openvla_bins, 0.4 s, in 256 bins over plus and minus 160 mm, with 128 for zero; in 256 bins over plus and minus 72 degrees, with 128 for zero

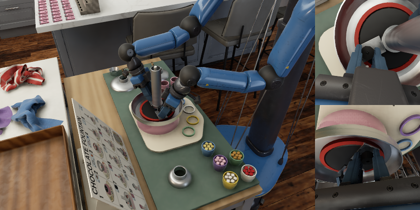R -27 -41 1165, 44 80 41, 43 -59 68, 24. L 23 30 1079, -41 61 68, 26 -63 73, 24. Base. Camera 835, -3 -76 -64

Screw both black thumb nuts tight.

130 127 130 131 189 180 0 126 130 127 131 189 179 0 128 128 128
